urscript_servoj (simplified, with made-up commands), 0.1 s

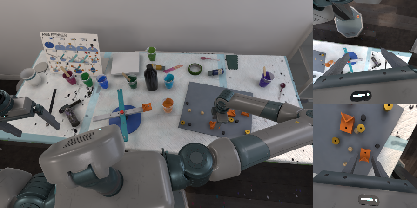R joints 83 87 -113 124 72 -66 -38, 370 -493 57, 0 0 -100, -98 19 0, 54. L joints 139 60 -91 137 -42 100 -99, 303 275 485, 0 0 -100, 0 100 0, 128. Torso joints 728. Base. Camera -55 -139 1098, 51 -3 -86, -18 -98 -7
right: servoj([1.4524, 1.5245, -1.9743, 2.1658, 1.2519, -1.1496, -0.6645])
right: rq_move(147)
left: servoj([2.4331, 1.0546, -1.5870, 2.3963, -0.7348, 1.7371, -1.7293])
left: rq_move(0)
set_torso([0.728])
set_base([0.000, 0.000, 0.0000])

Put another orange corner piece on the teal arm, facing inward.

right: servoj([1.4369, 1.5150, -1.9848, 2.1526, 1.2386, -1.1263, -0.6604])
set_base([0.000, 0.000, 0.0003])
